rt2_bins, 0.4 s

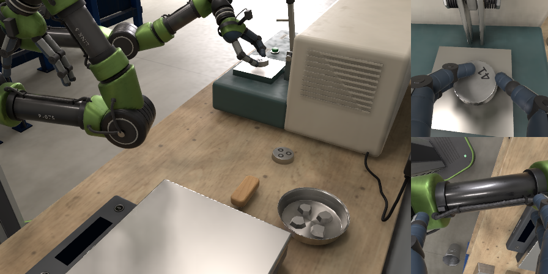R 250 -284 1181, -3 1 -100, 91 -41 -3, 126, tips 0 -75 146, 12 74 147, -12 74 147. L 841 -74 1064, 60 -44 -67, -68 -72 -13, 36, tips 0 28 145, 12 -13 143, -12 -38 147. Camera 444 -1104 1541, 17 80 -58, 97 -23 -2

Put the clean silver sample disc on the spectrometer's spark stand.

0 128 128 128 128 128 128 0 128 128 128 128 128 128 128 128 128 131 131 127 128 129 129 212 128 129 128 128 127 128 128 127 128
